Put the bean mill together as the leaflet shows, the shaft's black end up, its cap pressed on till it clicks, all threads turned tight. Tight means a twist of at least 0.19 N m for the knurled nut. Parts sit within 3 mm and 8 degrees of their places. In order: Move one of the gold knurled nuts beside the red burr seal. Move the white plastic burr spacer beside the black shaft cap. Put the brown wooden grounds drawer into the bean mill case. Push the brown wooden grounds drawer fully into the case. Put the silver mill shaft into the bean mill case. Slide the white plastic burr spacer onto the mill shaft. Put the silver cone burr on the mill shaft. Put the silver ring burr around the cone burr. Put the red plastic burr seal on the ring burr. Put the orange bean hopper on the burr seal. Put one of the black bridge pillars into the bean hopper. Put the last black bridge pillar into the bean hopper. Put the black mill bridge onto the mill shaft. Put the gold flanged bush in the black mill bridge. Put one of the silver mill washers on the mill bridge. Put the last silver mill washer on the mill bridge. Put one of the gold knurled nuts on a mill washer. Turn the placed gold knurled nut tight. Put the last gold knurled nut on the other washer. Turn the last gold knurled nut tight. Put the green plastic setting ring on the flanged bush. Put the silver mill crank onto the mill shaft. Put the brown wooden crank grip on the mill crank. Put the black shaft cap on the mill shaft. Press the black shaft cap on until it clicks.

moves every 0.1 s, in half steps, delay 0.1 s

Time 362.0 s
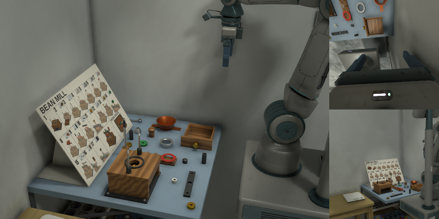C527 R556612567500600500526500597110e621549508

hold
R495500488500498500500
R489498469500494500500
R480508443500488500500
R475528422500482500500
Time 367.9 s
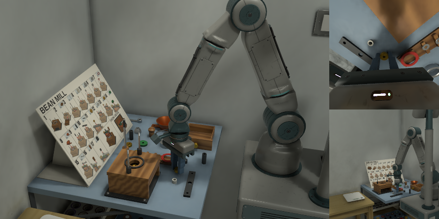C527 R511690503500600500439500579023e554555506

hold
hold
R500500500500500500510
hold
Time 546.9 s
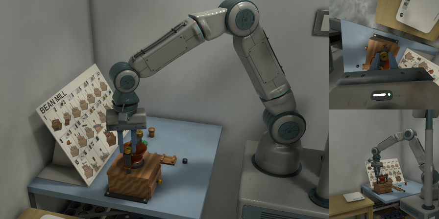C527 R472650475500600500401500512024e549557500

R501500502500620500500
R501500502500620500500
R501500502500620500500e506498474
R501500502500620500500
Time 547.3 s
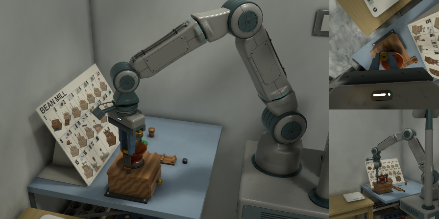C527 R472650475500600500447500585024e550557495

R501500502500620500500
R501500502500620500500
R501500502500620500500
R501500502500620500500
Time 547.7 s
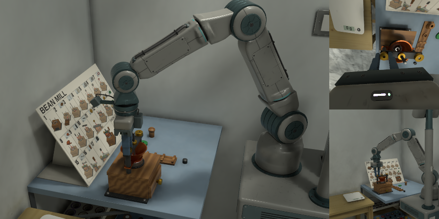C527 R472651475500600500543500590024e551557491

R501500502500620500500
R501500502500620500500
R500500500500620500500
R500500500500620500500
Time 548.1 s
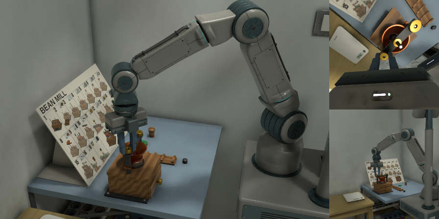C527 R472651475500600500594500533024e552557487

R500500500500620500500
R500500500500620500500
R500500500500620500500
R500500500500620500500
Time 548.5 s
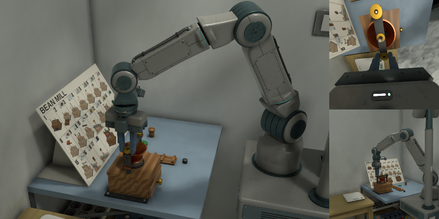C527 R472651475501600500585499448024e553558482

R500498500500594500510
R500498500500546500509
R501500502500512500500
hold
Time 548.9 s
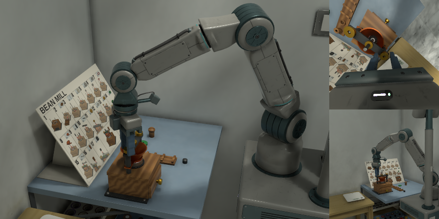C527 R472651476501600500546500411033e553558480

R500500500500474500500
R500500500500426500500
R500500500500392500500
R500500500500380500500
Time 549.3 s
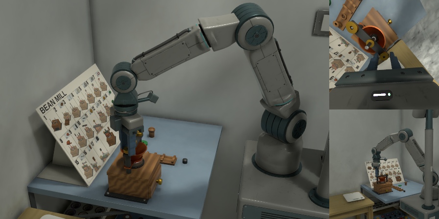C527 R472651475501600500581499441033e553558483

R500500500500380500500
R500500500500380500500
R501498502500380500500
R501498502500380500500
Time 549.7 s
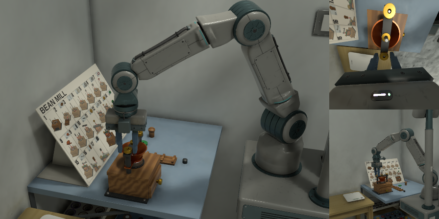C527 R472651475500600500599500515033e552557488

R500500500500380500500
R500502500499380498500e495502512
R500500500500380500500
R500500500500380500500
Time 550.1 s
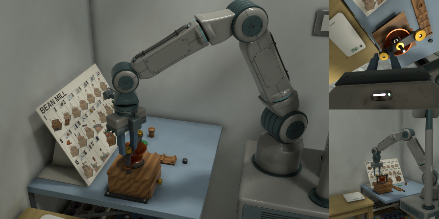C527 R472651476501600500550500586033e552557491

R500500500500380500500
R500500500500380500500
R500500500500380500500
R501500502500380500500
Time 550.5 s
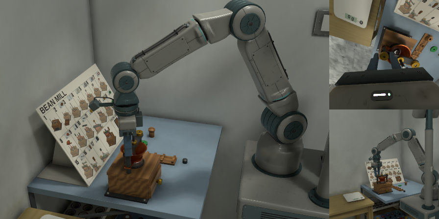C527 R472651475500600500454500589033e550557496

R498500501500380500500
R500500500500380500500
R500500500500380500500
R500500500500380500500
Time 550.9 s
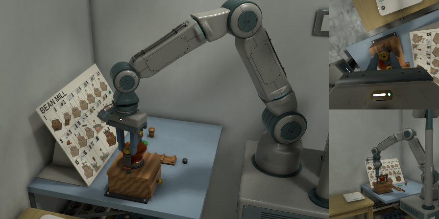C527 R472651475500600500405501530033e549557500

R500500500500380500500
R500500500500380500500
R501500502500380500500
R500500500500380500500
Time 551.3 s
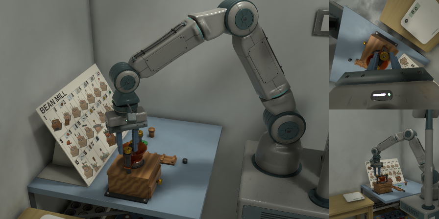C527 R472651475501600500423501436033e548558505

R500500500500380500500
R500500500500380500500
R500498500498406501500
R500498500498454501500
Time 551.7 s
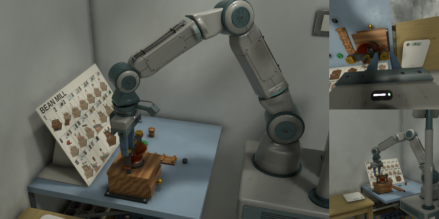C527 R472650475500600500495500400033e546559510

R500500500500488500500
hold
hold
R501500502500500500467
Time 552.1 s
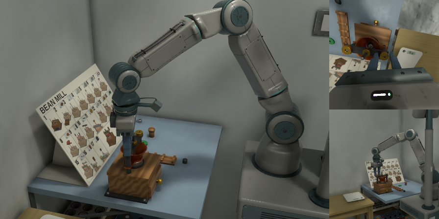C527 R472651475500600500500500400033e546559510

hold
hold
hold
R500500500500528500500
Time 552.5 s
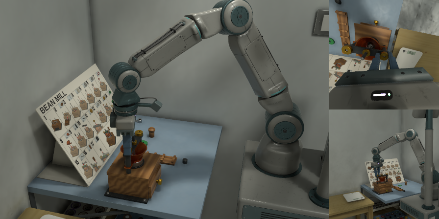C527 R472651475500600500501500400024e546559510

R500500500500574500500
R500500500500604500500
R500500500500614500500
R500500500500616500500
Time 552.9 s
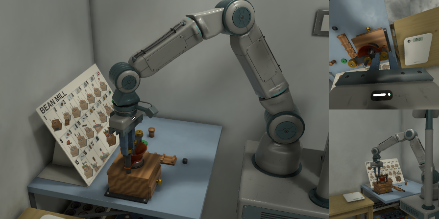C527 R472651475500600500430500429024e547558506

R501500502500618500500
R501500502500618500500
R501500502500618500500
R501500502500616500500
